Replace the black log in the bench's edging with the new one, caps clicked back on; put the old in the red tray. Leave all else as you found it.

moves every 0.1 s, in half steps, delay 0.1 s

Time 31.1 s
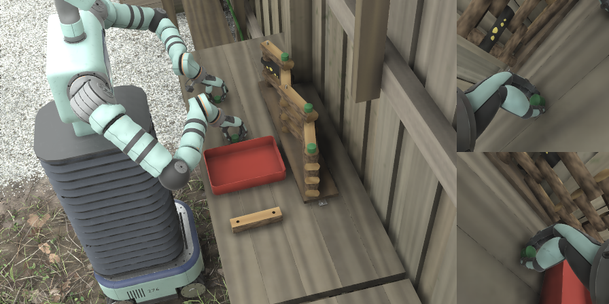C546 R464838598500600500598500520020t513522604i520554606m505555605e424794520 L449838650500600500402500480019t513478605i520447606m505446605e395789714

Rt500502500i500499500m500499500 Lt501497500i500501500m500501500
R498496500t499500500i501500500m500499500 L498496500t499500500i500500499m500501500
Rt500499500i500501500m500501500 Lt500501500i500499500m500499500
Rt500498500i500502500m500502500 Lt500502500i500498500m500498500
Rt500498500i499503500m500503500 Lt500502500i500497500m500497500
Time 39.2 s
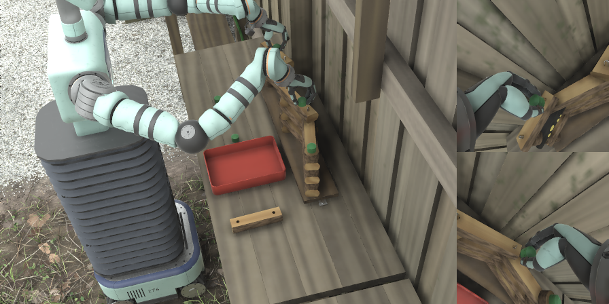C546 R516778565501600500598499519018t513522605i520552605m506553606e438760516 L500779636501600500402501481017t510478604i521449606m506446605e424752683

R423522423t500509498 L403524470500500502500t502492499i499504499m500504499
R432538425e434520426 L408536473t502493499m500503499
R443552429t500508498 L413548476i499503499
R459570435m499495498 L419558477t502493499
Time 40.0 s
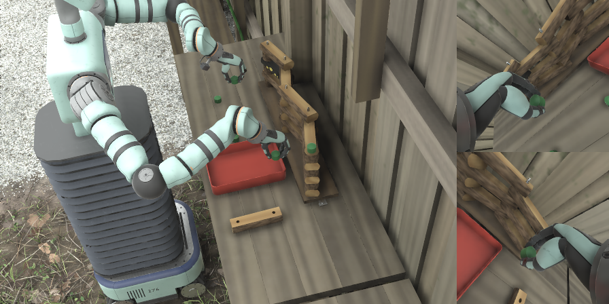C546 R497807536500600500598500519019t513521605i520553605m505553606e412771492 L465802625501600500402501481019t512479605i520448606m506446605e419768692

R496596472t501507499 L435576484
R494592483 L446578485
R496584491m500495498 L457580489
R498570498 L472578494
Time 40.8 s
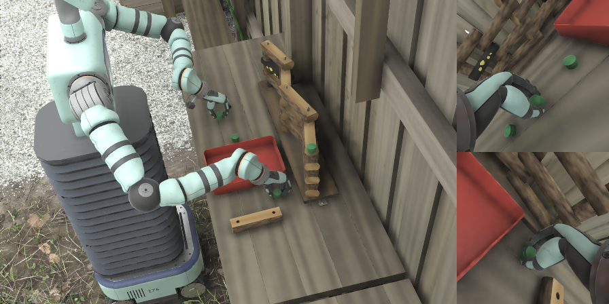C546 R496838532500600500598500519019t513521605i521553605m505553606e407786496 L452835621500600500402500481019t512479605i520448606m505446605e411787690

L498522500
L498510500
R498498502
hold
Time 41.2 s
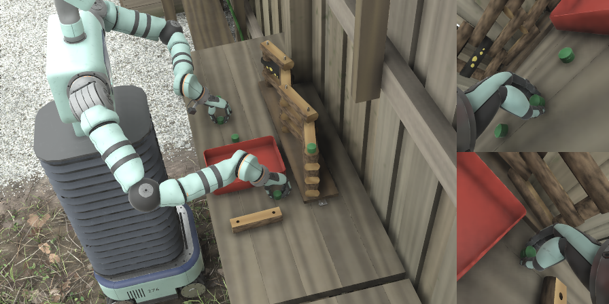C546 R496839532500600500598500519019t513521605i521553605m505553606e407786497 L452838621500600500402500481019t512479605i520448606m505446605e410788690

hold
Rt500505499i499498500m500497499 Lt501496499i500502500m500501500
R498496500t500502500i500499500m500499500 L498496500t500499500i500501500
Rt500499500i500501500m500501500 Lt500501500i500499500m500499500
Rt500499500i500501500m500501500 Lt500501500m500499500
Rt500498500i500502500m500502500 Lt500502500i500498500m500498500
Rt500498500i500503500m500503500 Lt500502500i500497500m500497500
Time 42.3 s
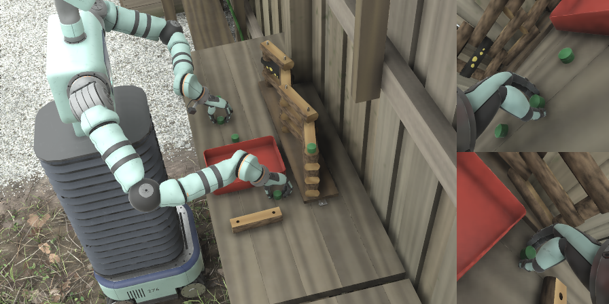C546 R497838532500600500598500519039t513513605i521563606m505565606e407785496 L452838621500600500402500481038t512487605i521437606m505436606e411788690

R498436502t500489500i500513500m500510500 L500440502t500511500e515474503
R497418507500498500500e510470490 L503422503i499493499e519464504
R497410521500496500500 L515414511500496500500e521458503
R496408538500494500500 L531412518500492500500
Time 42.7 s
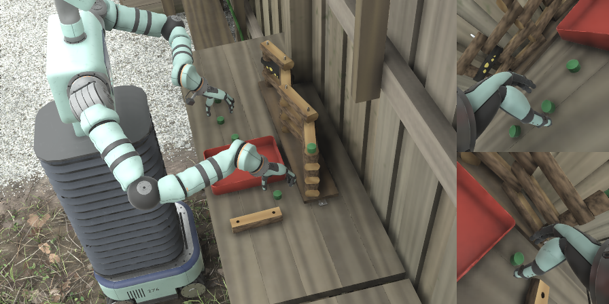C546 R496821534500600500598500520066t513500605i521578606m505579605e409779493 L453821622500600500402500480066t512501605i520422605m505422605e414781691

R495412552500492500500 L542414523500490500500
R495414562500490500500 L551418528500490500500t500499500
R494416565500490500500 L556420529500488500500
R496416566500490500500 L556420529500488500500
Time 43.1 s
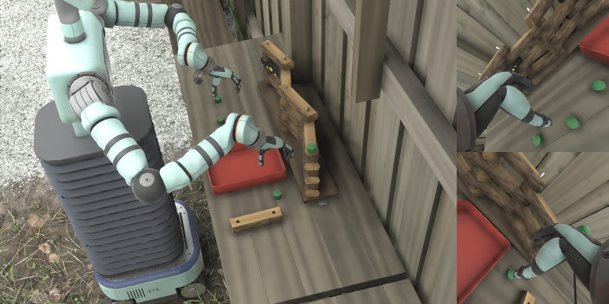C546 R496805545500600500596500526066t513500605i521578606m505579605e416771495 L463806627500600500404499473066t512500605i520421605m505422605e419769692

R501420569500488502500 L556422533502488498500
R508424574500488502500 L559426536500488498500
R519432578500490500500 L564432539500488500500
R530442581502490500500 L569440542500488500500
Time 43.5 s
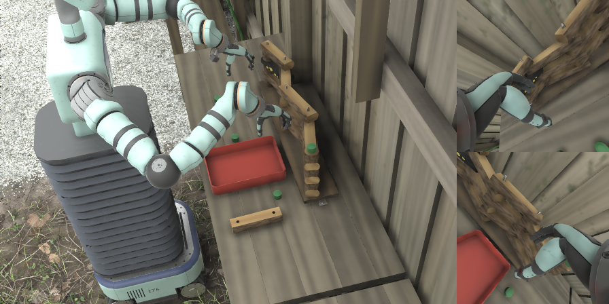C546 R498788560500600500594501534066t513500605i521578606m505579605e427765504 L477789634499600500407499464065t512500605i520421605m505422605e422759691

R543458583502488500500 L572454547500488498500
R553470580500490498500 L575466553502488498500
R557480580500490498500 L576478555502490498500
R555488574500490498500 L571488552502490498500
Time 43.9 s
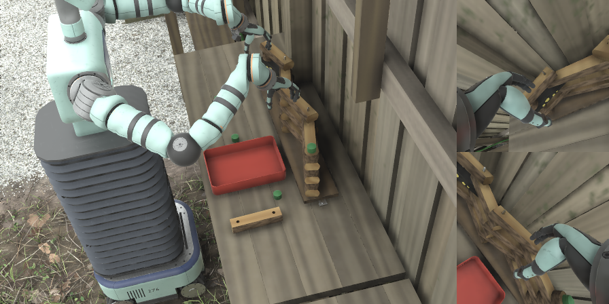C546 R510780580499600499590501543066t513500605i521578606m505579605e440762521 L496780646499600500411499455065t512500605i520421605m505422605e423753688

R543500556502494498500 L554498541502492498500
R529508537502496498500 L535506529499494496500
R512506518 L515504513
L501502504502500498500
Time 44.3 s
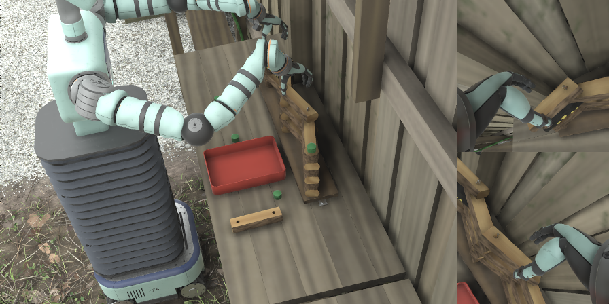C546 R517781589499600500589501546066t513500605i521578606m505579605e445761532 L505781652500600499413499451065t512500605i520421605m505422605e424751684

R498498498
R498498498 L496498501
hold
hold
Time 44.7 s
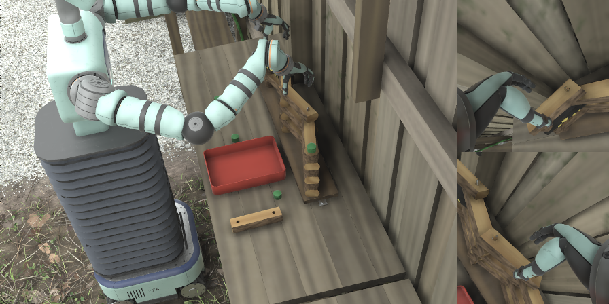C546 R517781588500600500589500546066t513500605i521578606m505579605e444762532 L505781652500600500413500451065t512500605i520421605m505422605e424752684

hold
hold
R496516501t500504500i499497500m500495500 L496516501t500497500i500506500m500505500
R496534501 L496536501
R498544500t500504500i500497500m500495500 L496544501t500497500i500505500m500505500
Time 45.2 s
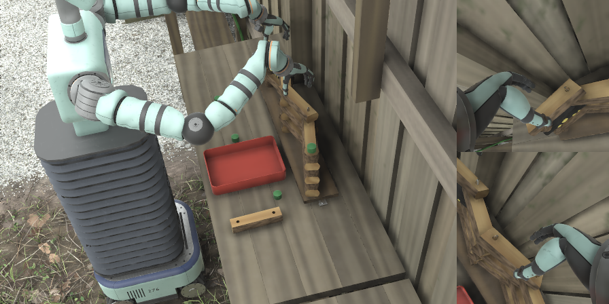C546 R517784589500600500589500546062t513501605i520577606m505576605e444764531 L505784652500600500413500451061t512498605i520424605m505424605e424754684

R498546500t499504500i500497500m500495500 L496546501t500497500i500505500m501505500
R498540500t499504500i500497500m500495500 L498540500t500497500i500505500m501505500
R496532501t500504500i500497500m500495500 L497532503t500497500i500505500m500505500
R496518501t500504500i500497500m500495500 L496516501t500497500i500505500m500505500
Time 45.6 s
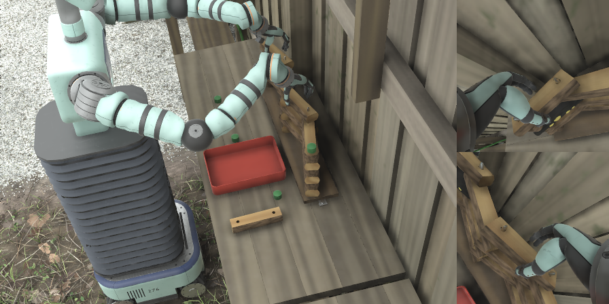C546 R518794588500600500589500546053t513506605i520573606m505570605e442769531 L505794652500600500413500451052t513495605i520431605m506431606e423759685

Rt500504500i500497500m500495500 L496504501t500497500i500505500m500505500
Rt500504500i500496500m500495500 Lt500497500i500505500m500505500
Rt500504500i500496500m500495500 Lt500496500i500505500m500506500
Rt500504500i500496500m500499500 Li500505500m500506500
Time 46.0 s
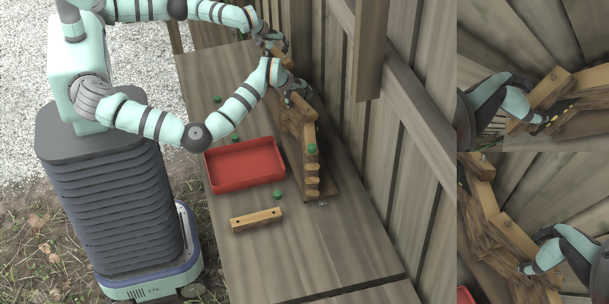C546 R518796588500600500589500546044t513510605i520569606m505565606e442769531 L505796652500600500413500451043t513492605i520436605m506436606e423759685

Rt500499500i500495500 Lt500501500i501500500m500501500
Ri500495500 Lt501490499i500504499m500505498
Ri500494500 Lt501478496i499509498m499510496
Rt500506499i500498499m500497499 Lt502470493i498514497m499514495
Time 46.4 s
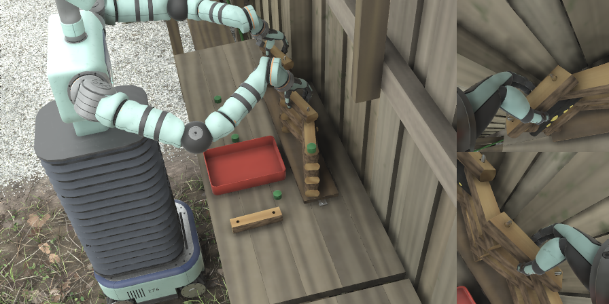C546 R518796588500600500589500546042t513509605i520564606m505565606e442769531 L505796652500600500413500451039t513490605i520438605m506438606e423759685

Rt501518498i499494499m500492498 Lt502472493
Rt502527494i499489497m500488496 Lt502471492i499516496m500516494
Rt502529493i499486497m499486496
R497492503t502529492i499484496m499484495 L496492501
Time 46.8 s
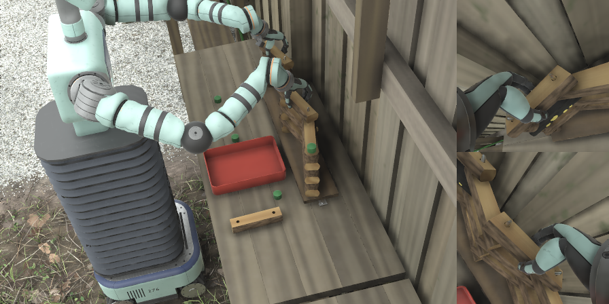C546 R518796588500600500589500546038t513513604i520563605m506563605e442769531 L505796652500600500413500451037t513488604i520438605m506438605e423759685

R497480503 L496480501
R496464501 L494464501
R494448501 L494450501
R494438501 L496440501
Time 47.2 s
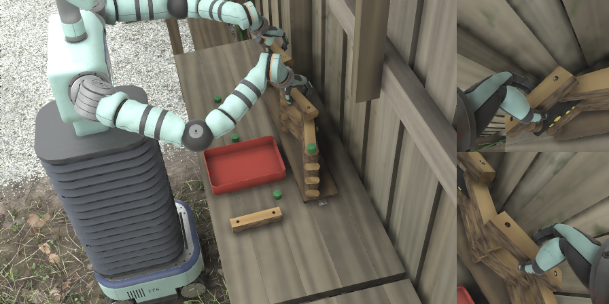C546 R518790589500600500589500546037t512513605i520563605m505563605e443766531 L505790652500600500413500451037t513489604i520438605m506438605e424756685

R496436501 L496438501
R493438497 L488440503
R479456470500508500500 L459460511500506500500
R466476438500516500500 L428480516500510500500e479512570
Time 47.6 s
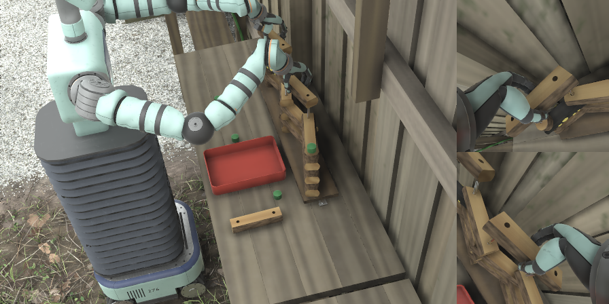C546 R516778585500600500590500544037t512513605i520562605m505563605e444760529 L502779653500600500412500453037t512489604i521439605m506439605e423752688

R455494418500518500500 L406502521500512500500e470522585
R451506408500520500500e458514423 L400520520500514502500t503471493
R452514406500522502500 L409542522500516502500
R456518405498522502500 L421560524498516502500
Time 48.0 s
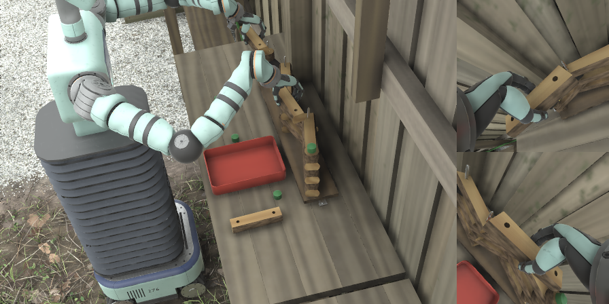C546 R506779566500600501596499530037t512513605i520562605m505563605e434762511 L482783657501600500407501462037t513489604i520439605m506439605e415759706

R464522403498522502500 L440576524498516502500
R470526404500522502500 L456590524500516502500
R479532404500522500500 L470596523500514502500
R487536405498524500500t504529492i498485497 L480596521500514502500
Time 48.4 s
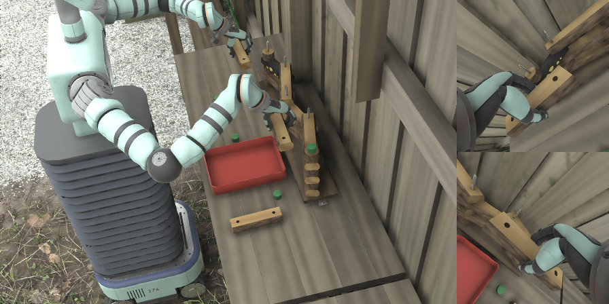C546 R500786545500600501599500513037t512513605i520562605m505563605e421762497 L473802662501600500404501473037t513489604i520439605m506439605e405772715

R493542405498524500500 L485594516500512502500
R500546410498522500500 L487592513498508500500
R505546411500520500500e472518486 L492586508498506500500
R507548412500520500500 L495580505500502500500t504470493m498516495
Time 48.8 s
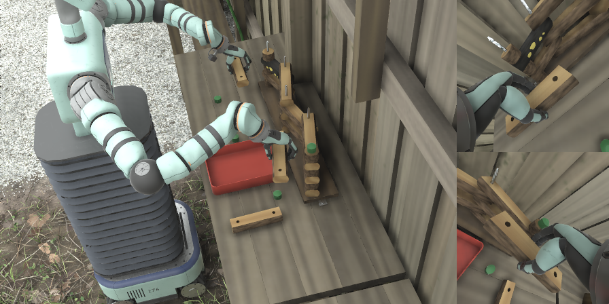C546 R501796524500600501600500496037t514512605i520563605m505562605e412763490 L470823665499600500402499480037t513489604i520439605m506439605e398782717

R509550412498522500500 L497564503
R509550412498522500500 L496550501
R509550414498522500500 L496536501
R508550416498522498500t501530492m500486496 L496524501
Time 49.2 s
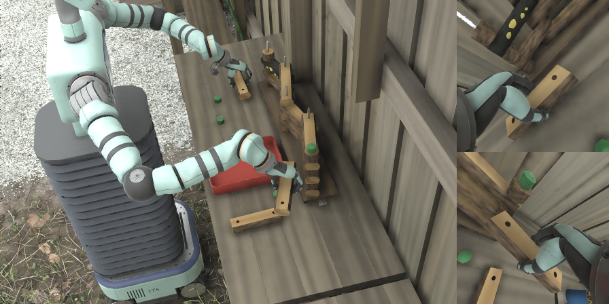C546 R503808504499600501598501480037t514512605i520563605m505562605e409767489 L470836665500600500402500480037t515489605i520439605m505440605e395788715

R508554425498520498500 L498510502
R506562435500518500500 L498500502
R503572460 Lt501469492m500514495
R500576484
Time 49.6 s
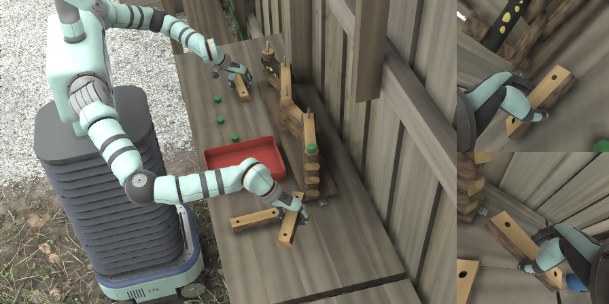C546 R505823490499600501595501468037t513512605i520563605m506563605e409773491 L470837665500600500402500480037t515490605i520439605m505440605e395789715

R499564496498500498500
R498550502
R497536505 Lt500470492
R497522503
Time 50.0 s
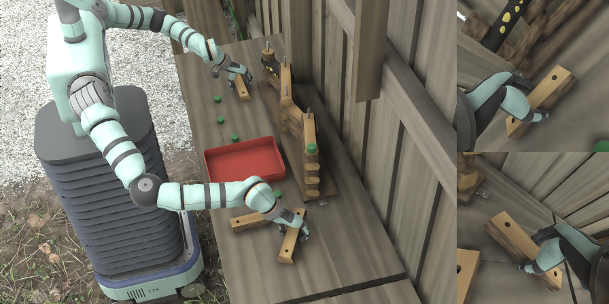C546 R505836489500600500595500468037t513512605i520563605m506563605e410779495 L470837665500600500402500480037t514490605i520439605m505440605e395789715

R498510502
hold
hold
hold
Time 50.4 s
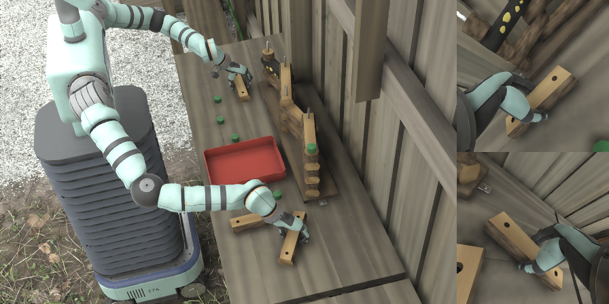C546 R505838489500600500595500468037t513512605i520562605m506563605e410780495 L470837665500600500402500480037t513490604i520439605m505440605e395789715

hold
hold
L500498500
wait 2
L498498502
hold
Rt500515498i499492499m500493498 Lt501484498i499507499m500507498
Rt499500500i500499500m500499500 Lt500499500i500500501m500501500
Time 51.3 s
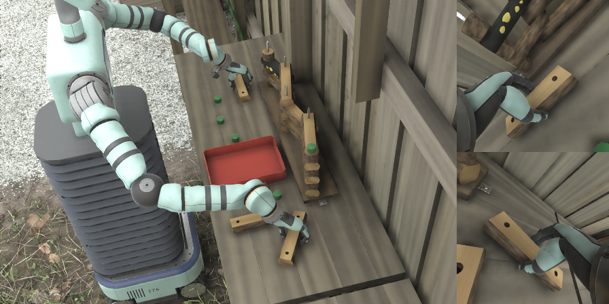C546 R505838489500600500595500468037t513512605i520563605m506563605e410780495 L471837665500600500402500480037t513490604i520439605m505440605e395789714

R498494502t500499500i500501500m500501500 Lt500501500i500499500m500499500
Rt500499500i500502500m500502500 L498496500t500501500i500499500m500499500
Rt501499500i500502500m500502500 Lt500501500i500498500m500498500
R496494501t500498500i500503500m500503500 Lt500502500i500497500m500497500
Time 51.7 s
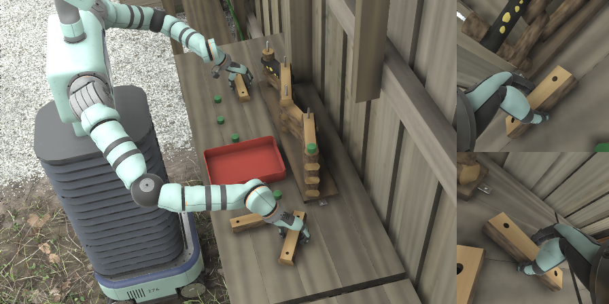C546 R505837490500600500595500468042t513510605i520565606m506565606e410780495 L471837665500600500402500480042t513493604i520438605m505438606e395789714

Rt500494500i500508500m500507500 Lt500506500i500491500m500490500
Rt500490500i500512500m500512500 Lt500508500i500487500m500487500
R498482500i500511500m500511500 L497484503t500504500
R498458500 L498458502
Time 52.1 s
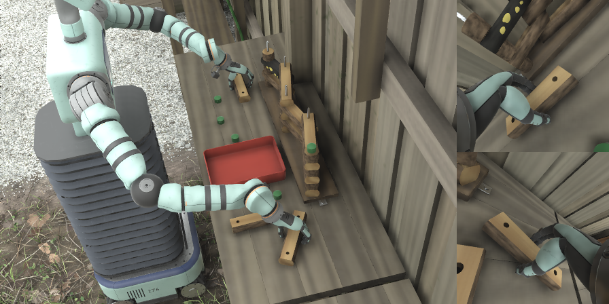C546 R505837489500600500595500468059t513502605i520575606m506574606e410780495 L471837665500600500402500480059t513499605i520427606m505427606e395788715

R496434509t500499500 L498432500
R493418522 L498414498500502500500
R487418544500498500500 L496402499500508500500e518450516
R483430569500496500500 L496394499500518500500
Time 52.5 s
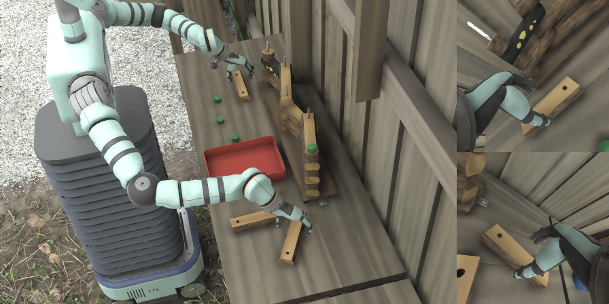C546 R505823493500600500595500468066t513500605i520579606m506578606e408773491 L471822665500600500402500482062t513499605i520424606m505424606e398780718

R480442586500494500500 L497392497500526500500t500499500
R478450595500494500500 L499392494500528500500
R479452597502494502500 L507392492500530500500
R479454597502494502500 L520396496500532500500
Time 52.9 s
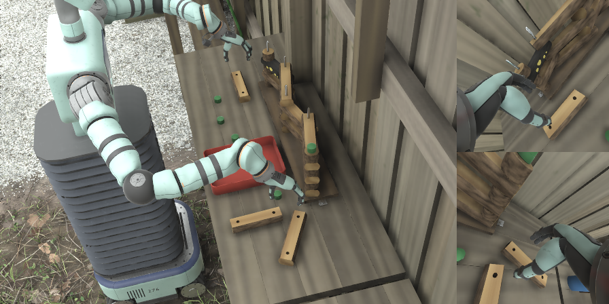C546 R500811511500600499596499472066t513500605i520579606m506579606e409769490 L471798663500600500400500501062t513498604i520424606m505424606e402767721

R479454597500494500500 L541408499498534500500
R477454597500494500500 L566426502498532500500
R479454597502494502500 L585448504500530500500
R479454597502494502500 L595468505500528500500
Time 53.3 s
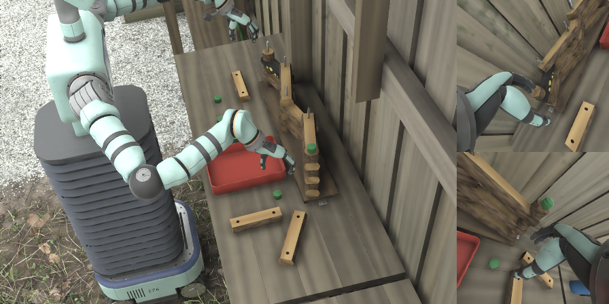C546 R496801532500600499597499476066t513500605i520579606m506579606e415768494 L482780663499600500403499526062t513498604i520424606m505424606e409759715

R478454595500494502500 L581496506500524498500
R478454595500494502500 L554526504502514498500
R481454597502494500500 L528544504502506498500
R483454598502494500500 L507548505
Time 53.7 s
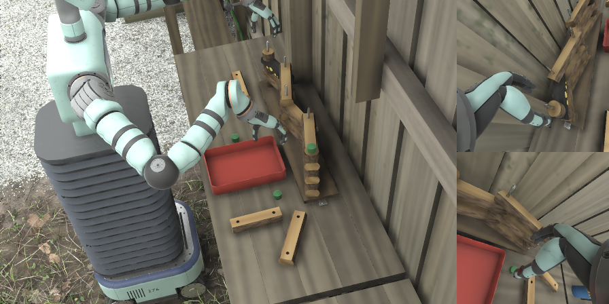C546 R492791556500600500598500481066t513500605i520579606m506579606e425765502 L499783664499600500408499540062t513498604i520424606m505424606e415759706

R490458601500492500500 L497538503
R500462602500492500500 L497518503
R512466602500494500500
R520472600500494500500e553494593
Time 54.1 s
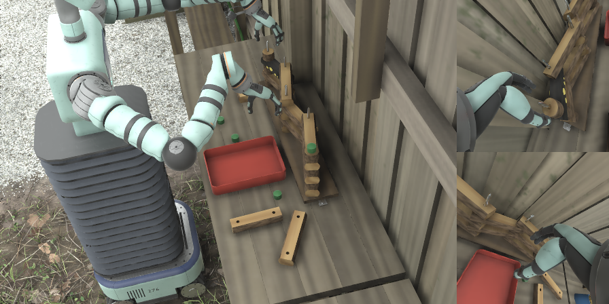C546 R491784575500600500599500486066t513500605i520579606m506579606e438762517 L499789664500600500408500540062t513498604i520424606m505424606e414763706

R528476596502494500500e544500595
R534480597502494500500
R540482596502494500500
R541484593502494498500
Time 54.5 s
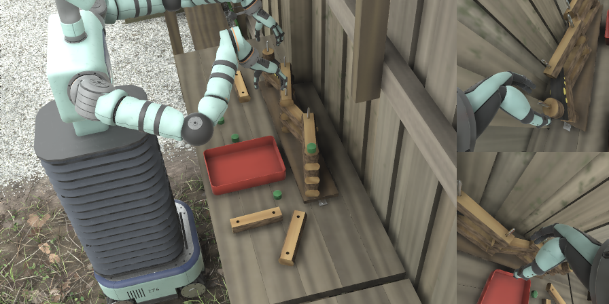C546 R500779600499600500600501490066t513500605i520579606m506579606e446760538 L499789664500600500408500540062t513498604i520424606m505424606e414763706

R543486591502494498500
R542492589502494498500
R535508572502494498500
R522532544
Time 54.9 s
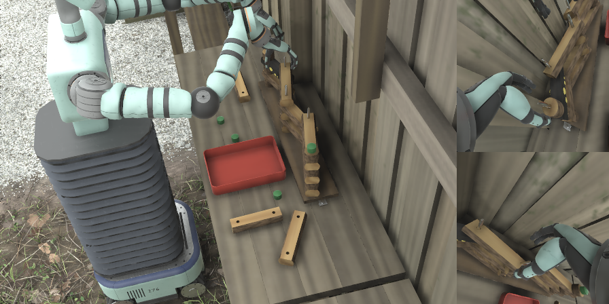C546 R508778617499600500600501494066t513500605i520579606m506579606e449756559 L499789664500600500408500540062t513498604i520424606m505424606e414763706

R511546520
R503548503
R499536496
R497516497
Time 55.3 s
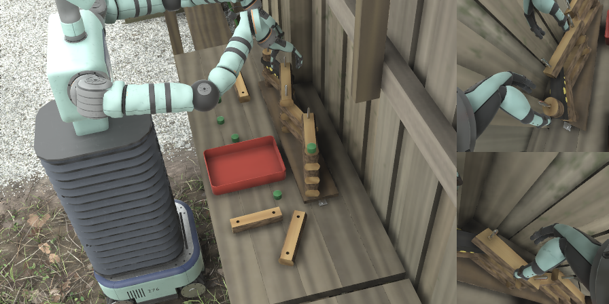C546 R511787622500600500600500495066t513500605i520579606m506579606e448761561 L499789664500600500408500540062t513498604i520424606m505424606e414763706

hold
R498498498
hold
hold
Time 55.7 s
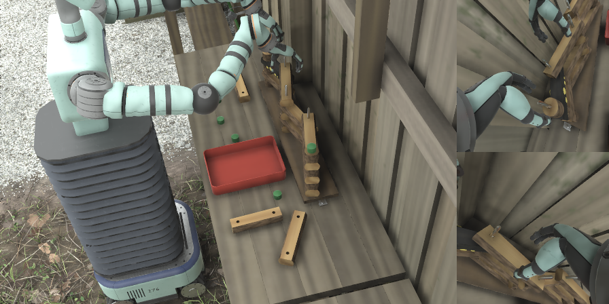C546 R511789622500600500600500495066t513500605i520579606m506579606e448761561 L499789664500600500408500540062t513498604i520424606m505424606e414763706

hold
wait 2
R497498495 L495496497
hold
L497496497
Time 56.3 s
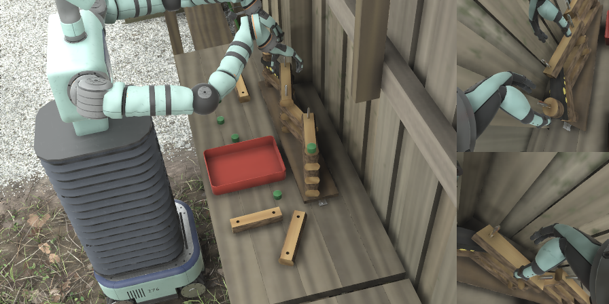C546 R511789621500600500600500495066t513500605i520579606m506579606e448761560 L499789664500600500408500540062t513498604i520424606m505424606e414763706

hold
hold
R498514498t500501500i500499500m500498500 L498516498t500497500i500502500m500502500
R498534498t500503500i500497500m500495500 L496536499t500495500i500504500m500505500
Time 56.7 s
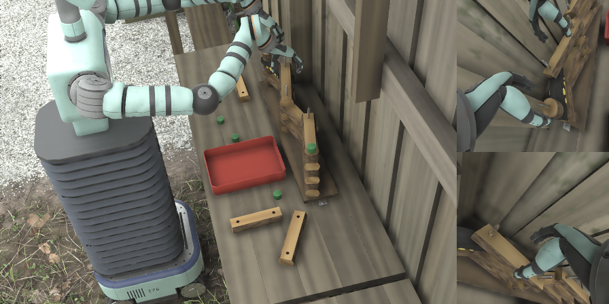C546 R511789621500600500600500495066t513500605i520579606m506579606e447762560 L499789664500600500408500540061t513498604i520424606m505424606e414763706

R498544498 L496544499t500495500
R498546498t500503500i500497500m500495500 L498546498t500495500i500504500m500505500
R496540499t500503500i500497500m500495500 L498540498t500495500i500504500m500505500
R496532499i500497500m500495500 L498532498t500496500i500504500m500505500
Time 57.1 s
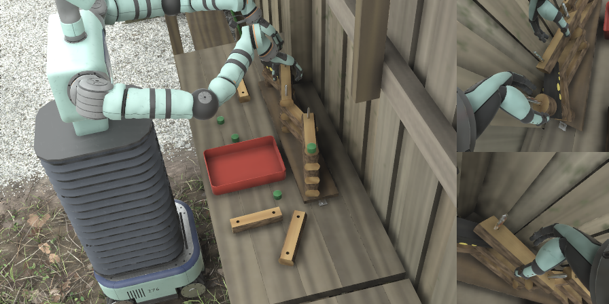C546 R511800621500600500600500495058t513503605i520575606m506573606e446767560 L498799664499600500408499540050t513492605i520428606m505429606e413769706

R498518498t500503500i500497500m500495500 L498518498500500498500t500496500i500505500m500506500
Ri500497500m500495500 Lt500496500i500505500m500506500
Rt500503500i500497500m500494500 Lt500496500i500505500m500506500
Rt500503500i500496500m500494500 Lt500496500i500505500m500506500
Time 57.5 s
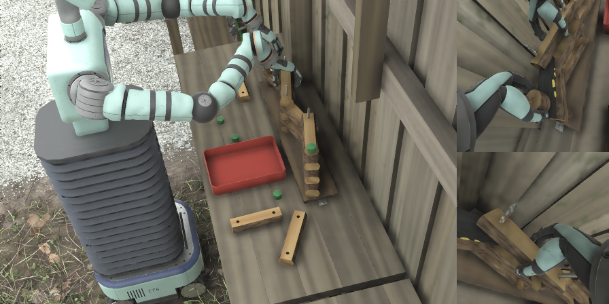C546 R511803621500600500600500495050t513506605i520572606m506566606e446768560 L499803664500600500408500540040t513488605i520434606m505437606e412771706

Ri500496500m500494500 Lt500501500i500506500m500506500
Rt500503500i500496500m500500499 Li500506500m500501499
Rt500503500i500495500 Li500506500
Rt500499500i500495500 Li500506500
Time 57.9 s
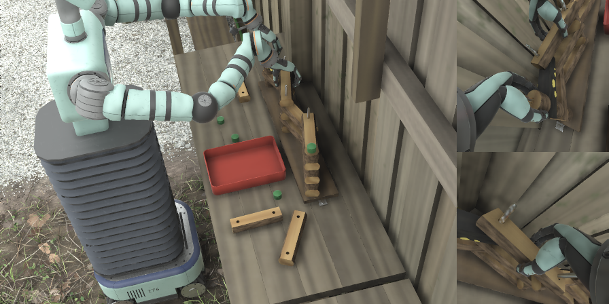C546 R511803621500600500600500495044t513509605i520567606m506563605e446768560 L499803664500600500408500540036t513489605i520441606m505440606e412771706

Ri500494500 Lt500492499i499503499m500505499
Ri500494499 Lt501480497i499507498m500510498
Rt500505499i500497499m499498500 Lt502473494i498512496m500513496
Rt501516498i499492498m499493499
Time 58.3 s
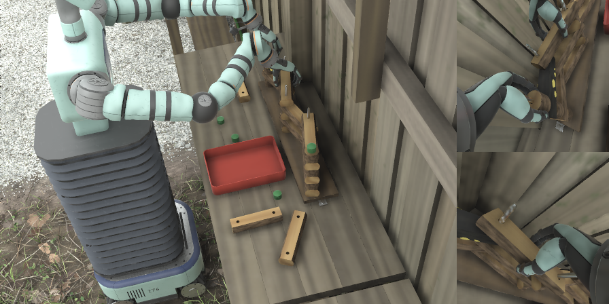C546 R511803621500600500600500495042t513508605i520562606m506564605e446768560 L499803664500600500408500540033t513488604i520442606m505442605e412771706

R496494499t501526495i498487497m499489497 L496494499t502473493i498514496m499513495
R498480498t502528494i498485496m500488496 L498480498t502478495i499511497m499511496
R498464498t502529493i498483496m500486496 L498462498
R498450498 L498448498
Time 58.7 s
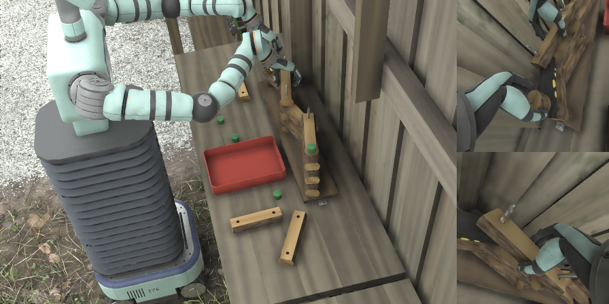C546 R511801621500600500600500495038t513511604i520562605m505562605e446767560 L499801664500600500408500540032t513487604i521442606m505442605e413769706

R498440498 L497438497
R498436498 L497436497
R498436498 L498434498
R496438499 L498436498
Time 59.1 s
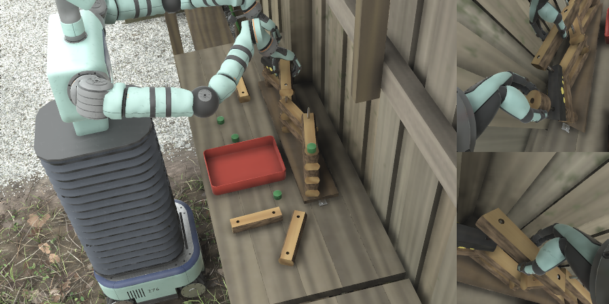C546 R511789621500600500600500495038t513511605i520561605m505561605e448761561 L499788663500600500408500540032t513487604i521442605m505442605e414762706

R492442500 L490442502
R469454497500498500500e504482489 L461462517
R441472493500494500500e503500469 L430484534
R418494490500490500500e498520455 L414506546t503476495i498512497
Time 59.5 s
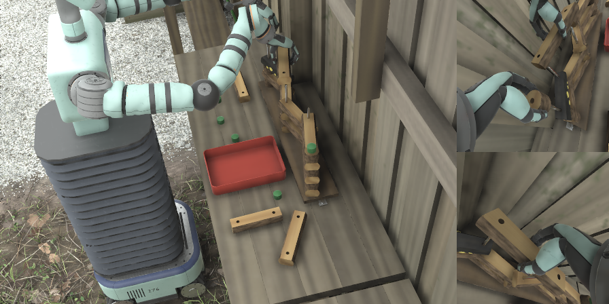C546 R507779621500600501600500496038t513511605i520561605m505561605e448758558 L494779666501600500408501540032t513487604i521442605m505442605e410759714

R405516488498488500500 L415524552t503474493i497513496m500513495
R409540487498488502500 L439548557t503471492i497515495m500514495
R424562490498488502500 L468570560t503470491i498516495
R445582494500486502500 L499580560t502473493i498514496m499513495
